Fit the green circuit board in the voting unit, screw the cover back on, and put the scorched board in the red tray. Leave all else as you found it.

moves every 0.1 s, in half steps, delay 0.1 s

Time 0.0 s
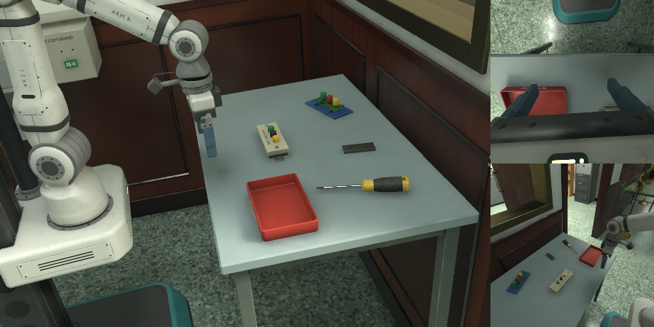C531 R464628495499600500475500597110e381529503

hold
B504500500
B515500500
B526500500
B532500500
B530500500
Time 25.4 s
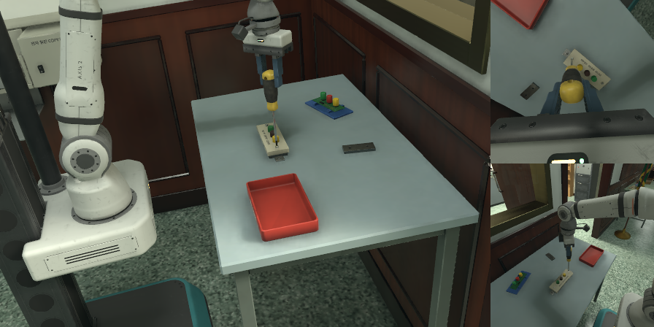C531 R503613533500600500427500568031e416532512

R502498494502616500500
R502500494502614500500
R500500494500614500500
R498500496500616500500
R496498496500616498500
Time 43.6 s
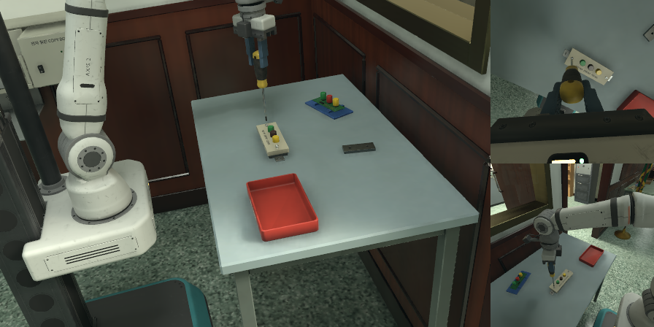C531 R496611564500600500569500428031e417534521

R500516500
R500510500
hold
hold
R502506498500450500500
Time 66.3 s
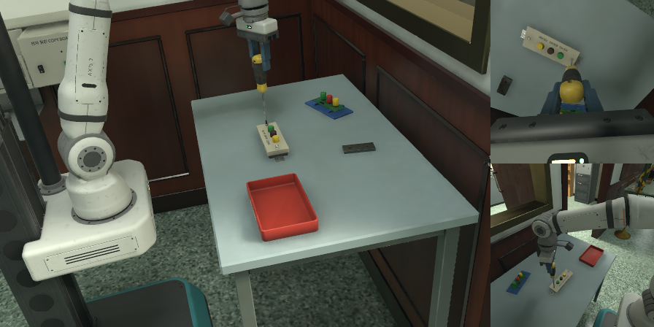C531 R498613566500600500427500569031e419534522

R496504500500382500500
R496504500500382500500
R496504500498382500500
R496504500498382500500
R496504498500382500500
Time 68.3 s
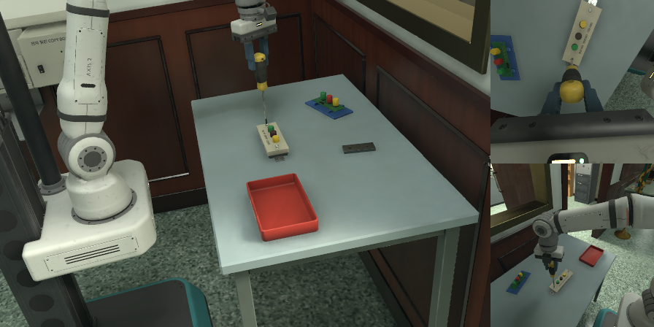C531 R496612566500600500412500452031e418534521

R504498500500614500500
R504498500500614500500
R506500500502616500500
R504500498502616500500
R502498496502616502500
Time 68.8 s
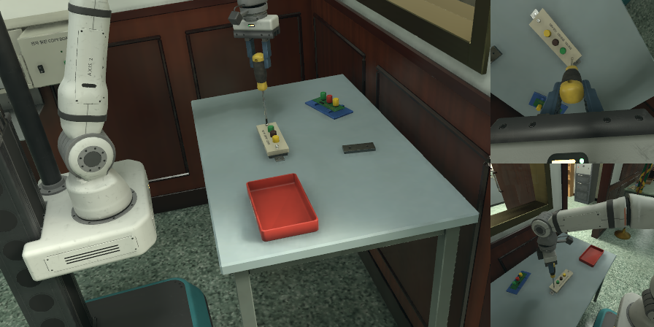C531 R498612566501600500416500554031e419534522

R502498496502616502500
R502500494500616500500
R502500494500614500500
R500498496500614500500
R498498496502616500500
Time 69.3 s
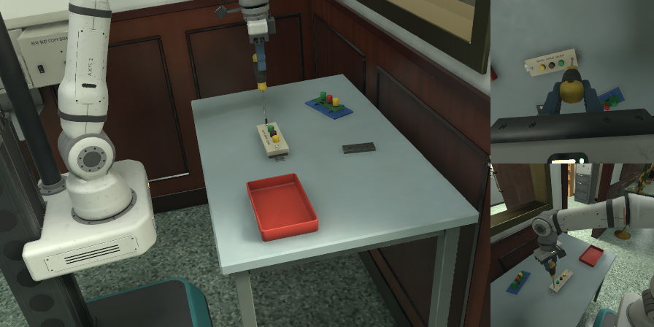C531 R498612565500600500508500600031e419534522

R496500496502616500500
R496500496502616500500
R496498496500616500500
R496500498500606500500
R498506500500566500500
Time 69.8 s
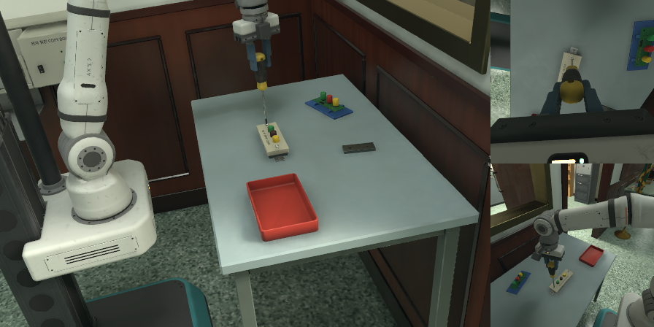C531 R497612564500600500595500532031e418534521

R500510500500524500500
R500508500
hold
R500504500500500500500
hold
R500504500500492500500
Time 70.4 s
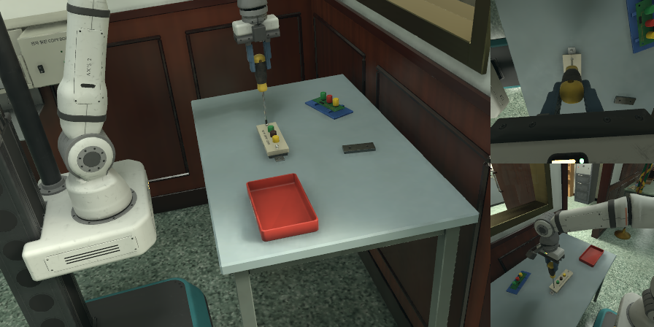C531 R497613564500600500598500521031e418534521

R502504500500452500500
R504504502500408500500
R504504504500386500500
R504504504498382500500
R502504504498382500500
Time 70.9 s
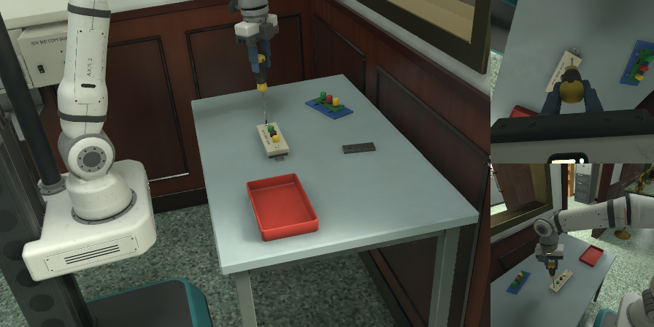C531 R498613565500600500555500583031e419534521

R502504504500382500500
R500504506500382500500
R500504506498382500500
R498504506498382500500
R498504504500382500500
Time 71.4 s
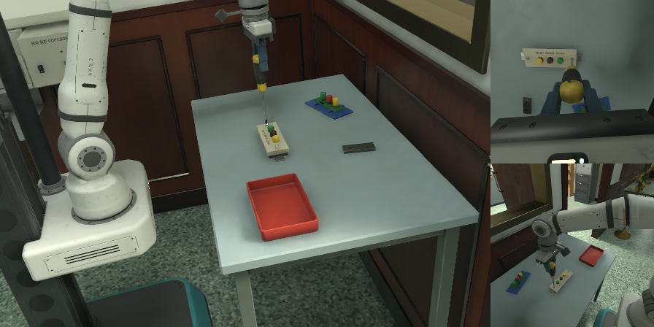C531 R498613566500600500453500588031e419534522

R496504502500382500500
R496504502498384500500
R496504502498384500500
R496504500498382500500
R494504498498382500500
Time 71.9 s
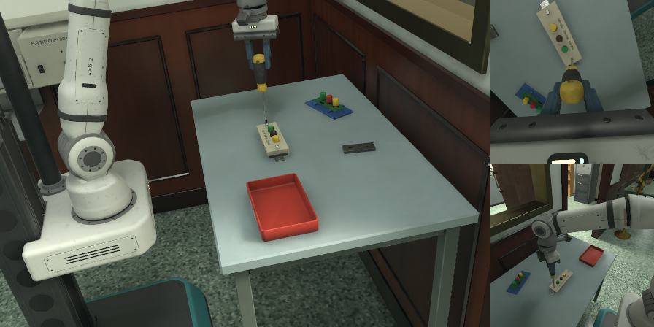C531 R497613566500600500401500511031e419534522

R494504498498382500500
R496504498498382500500
R498502496498382500500
R498498496500382500500
R498490494500382500500
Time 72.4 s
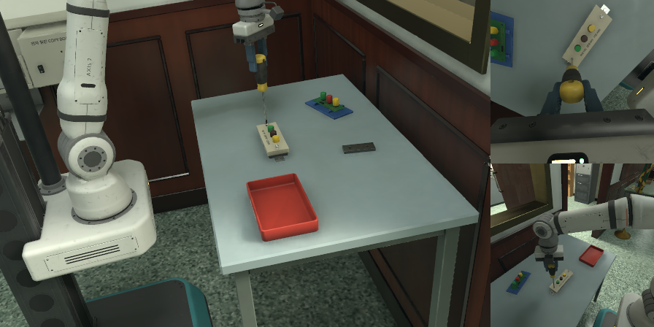C531 R496613566500600500444500417031e418534522

R498480494500384500500
R500476496498394498500
R500484498498434500500
R500494498500476500500
hold
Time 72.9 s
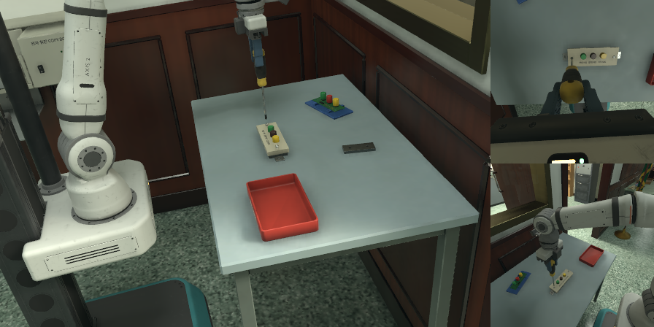C531 R496609565500600500524500403031e416533521

hold
R506486488500518502507
R515476471500540504500
R526482447500568508500
R537494431500592510500
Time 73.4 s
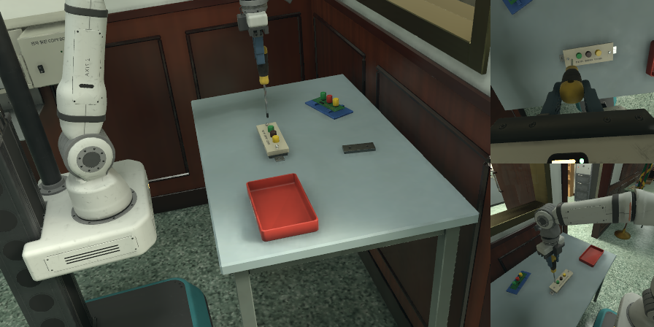C531 R498606560498600500504500400031e417533520

R543500422498604510500
R543500420494606512500
R543500420492606512500
R545502420490606512500
R545502420488606511500
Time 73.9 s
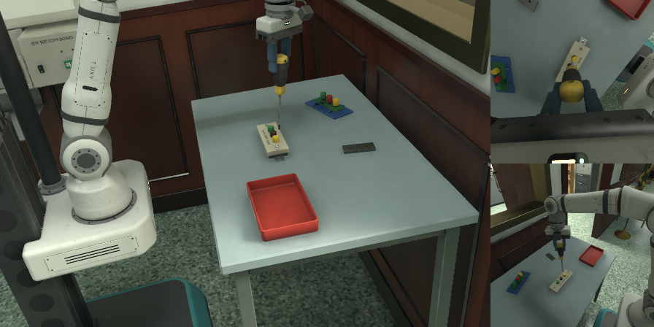C531 R510606540488599502420492441031e426536516

R545502418485606513500
R546504416483606513500
R546504416481606513500
R546504416479606513500
R546506416477606513500
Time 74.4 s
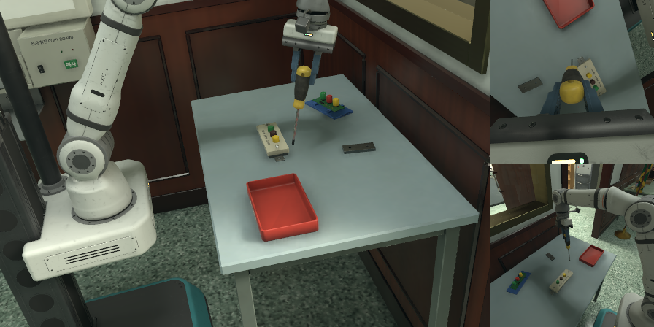C531 R524607515478597504414479546031e444544509

R544506414475604513500
R544506414473604515500
R542506414473604515500
R539512418471598515500
R529532435476576511500
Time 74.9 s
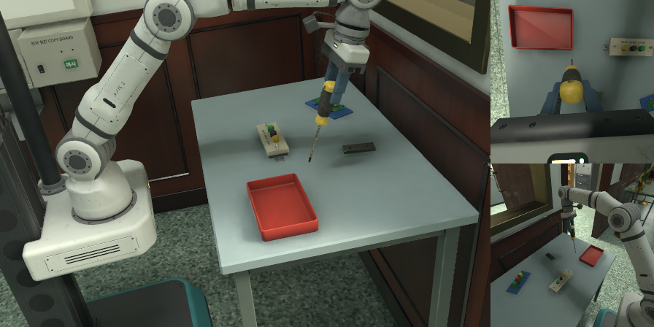C531 R534608494470595505484489598031e458555501

R522558457484552507500
R523564477492526502500
R530562489496506496500
R546554492498498490500
R560544490501498484500
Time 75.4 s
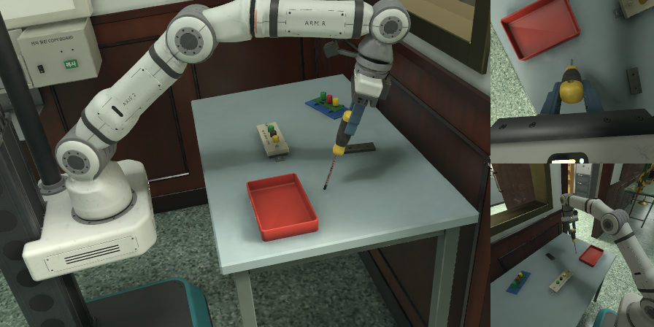C531 R542623486469595505516500599032e468566495

R567550489501498482507
R563554489501498482500
R556560490501498480500
R552564490501500480500
R544570494501500480500
